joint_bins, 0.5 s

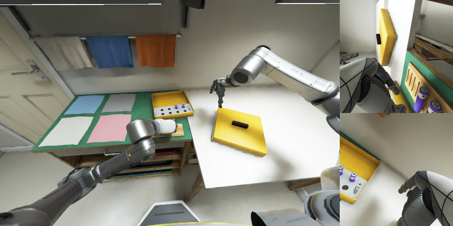R joints 53 70 -36 109 -118 79 -134, 612 -285 177, 0 0 -100, 100 0 0, 74, tips 9 -10 133, 17 112 134, 7 47 80, -11 44 71. L joints 27 24 -52 134 13 -72 -33, 523 -23 72, 75 -3 -66, 5 100 2, 11, tips 15 -31 134, 16 -70 136, 7 -47 80, -11 -43 71. Torso joints 662. Base. Head -4 45. Camera 135 -7 563, 70 -4 -71, -6 -100 0

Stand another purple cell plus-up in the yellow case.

128 128 128 128 128 128 128 181 128 128 128 128 128 128 128 128 128 128 128 128 113 126 121 119 110 137 131 28 128 128 128 128 128 128 128 128 128 128 128 128 128 128 128 128 128 128
